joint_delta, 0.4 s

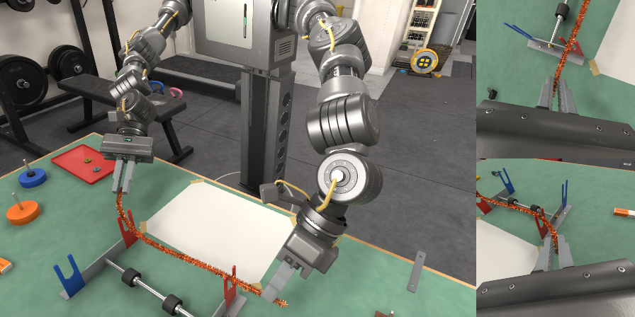R joints 67 -15 -72 44 -19 -28 -121, 729 221 909, 67 54 -51, 68 -72 13, 10. L joints 90 44 -122 26 -36 42 -158, 714 612 907, 52 -19 -83, -84 -27 -47, 10. Torso joints 691. Camera 959 753 1340, -63 -54 -56, -65 76 0

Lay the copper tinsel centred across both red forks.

R484490482465529527488490 L467496512489527495505490
